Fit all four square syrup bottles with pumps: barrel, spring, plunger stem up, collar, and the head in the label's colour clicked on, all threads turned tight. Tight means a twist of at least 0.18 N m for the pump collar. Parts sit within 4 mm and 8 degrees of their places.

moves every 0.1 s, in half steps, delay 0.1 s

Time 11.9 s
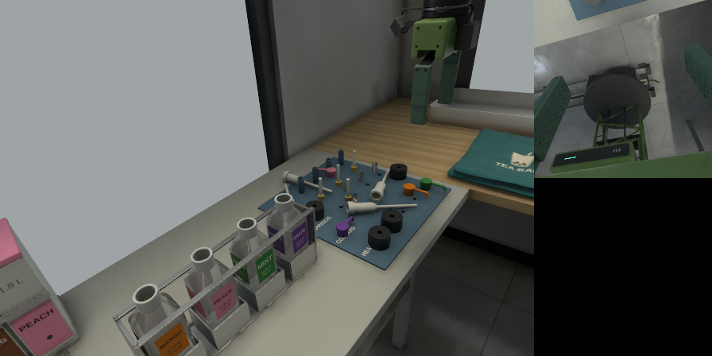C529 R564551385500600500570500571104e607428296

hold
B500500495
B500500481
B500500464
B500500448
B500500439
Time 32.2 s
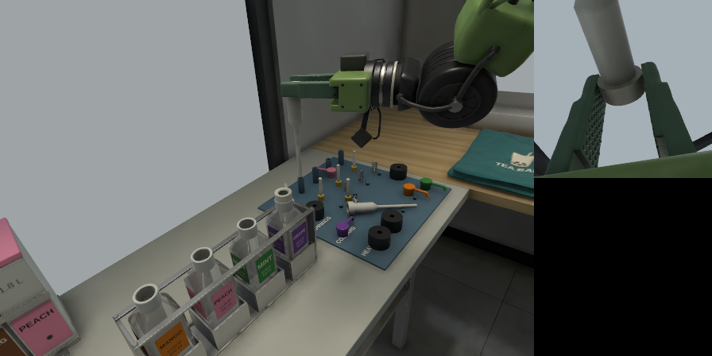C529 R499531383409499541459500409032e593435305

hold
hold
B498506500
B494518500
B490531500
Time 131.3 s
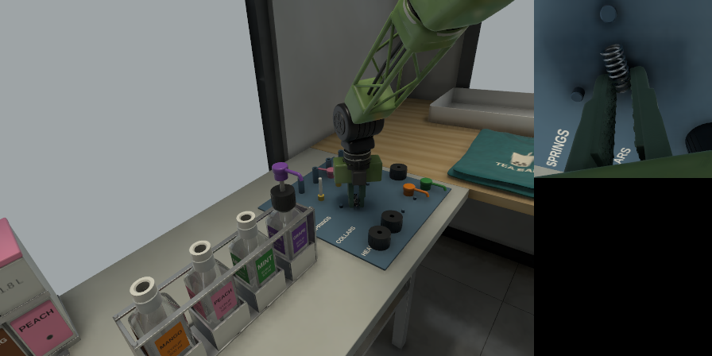C529 R541627422500600500600500491015e564488337

R476392473471520525500
R466382464465524532500
R459376458462526534500
R451378450462528535500
R442382444462528535500
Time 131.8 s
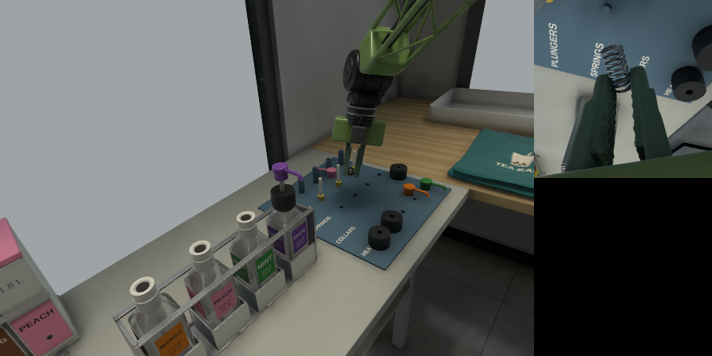C529 R534598415477595479595517472015e571479332

R434388435462528535500
R429396430462528534500
R423408422462528534500
R418418417464530534500
R413432413467532533500
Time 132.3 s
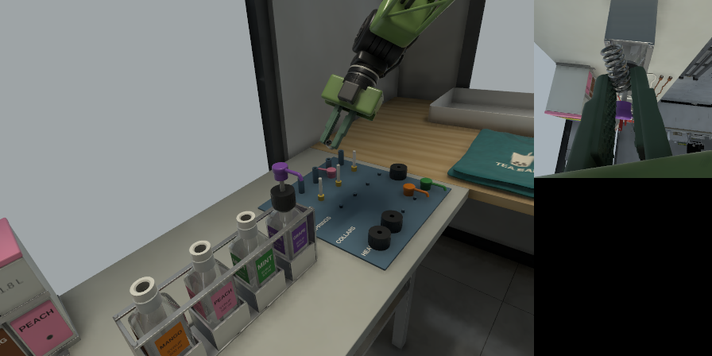C529 R517570398443573461576528442015e574468323

R410444410469532533500
R406458409469534531500
R405468411472534530500
R406480409474536528500
R407490412474538528500
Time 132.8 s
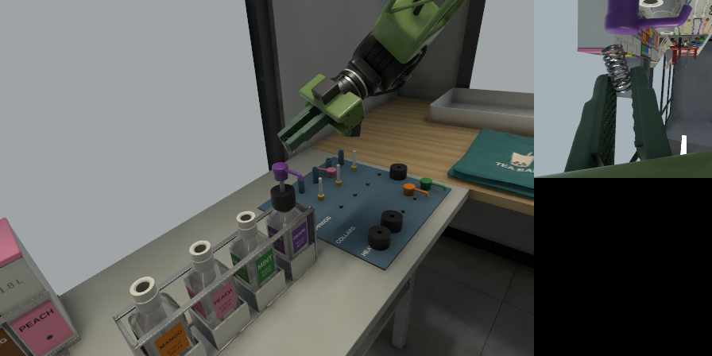C529 R493556374416542466547526416015e571456309

R409498412476540527500
R413508415479540524500
R417514421482538520500
R424518428485536519500
R429522432487536517500
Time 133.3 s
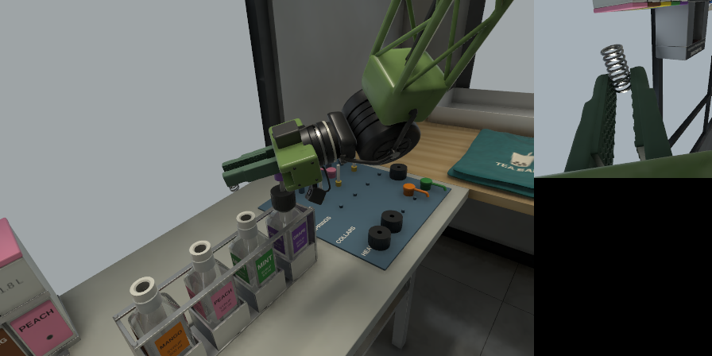C529 R469556351401516493509514401015e558450296

R430524434490538516500
R434526437491538512500
R439530443493536511500
R444528446493534511500
R454526455496530507500
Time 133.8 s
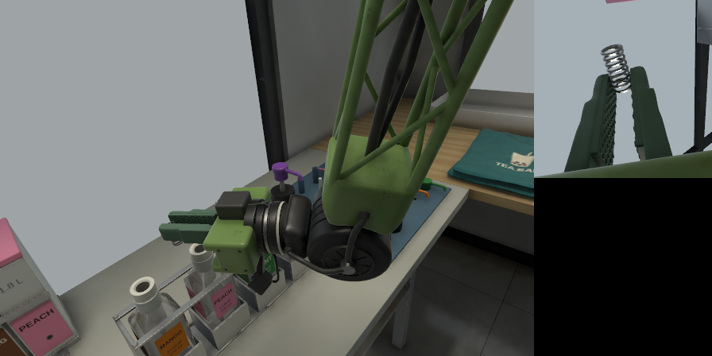C529 R451562334403504525475504403015e537452286

R466518464497524505500
R482512481
R493504494499504502500
hold
hold
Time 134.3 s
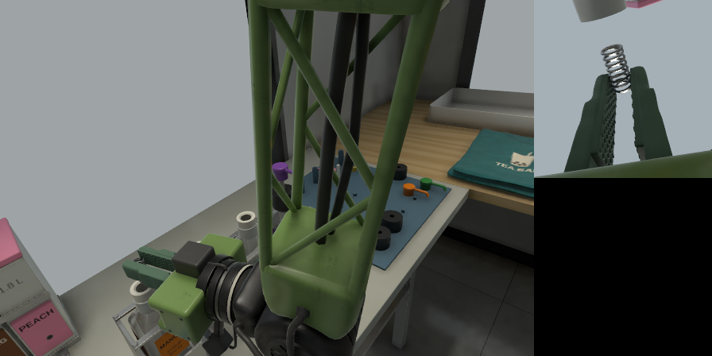C529 R444567326409500542458499409015e523455279

R486508507
R475518510
R477522508
R493518504
R499516502
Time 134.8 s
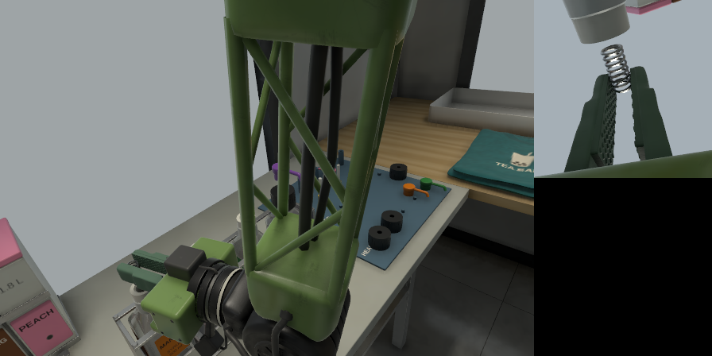C529 R440570328409500541459500409015e519458280

R500518500
R501524498
R500528500
R499520502
hold
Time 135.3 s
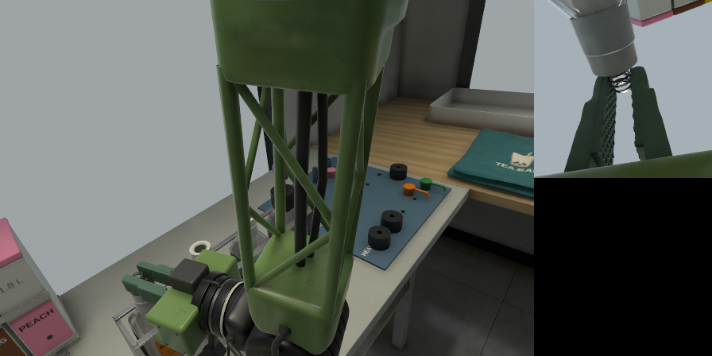C529 R440575328409500541459499409015e516462284

hold
hold
R500500500501500498510
hold
R500500500500500500500
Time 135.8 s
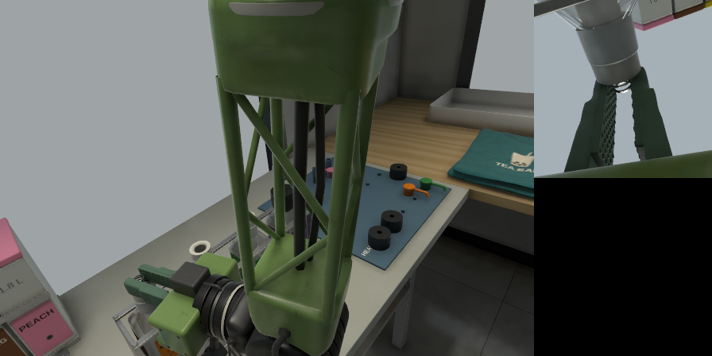C529 R440576328409501541459500409017e516463284

hold
hold
hold
R502472501
R505442505502496501500
R519416522510482503500
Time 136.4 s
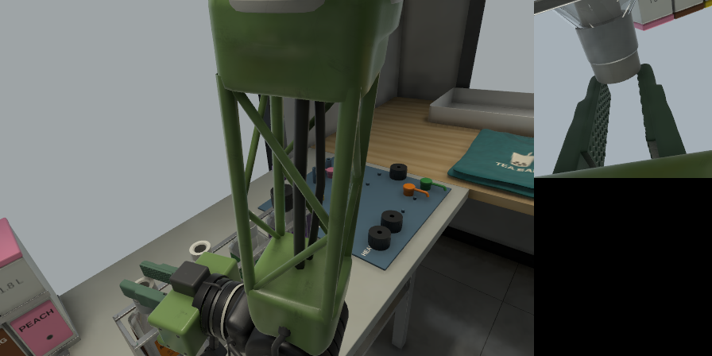C529 R440575328409501541459500409025e517461283

R534414544515470504500
R548412560521464506500
R554416564524460504500
R559432573525460500500
R568440580527462499500
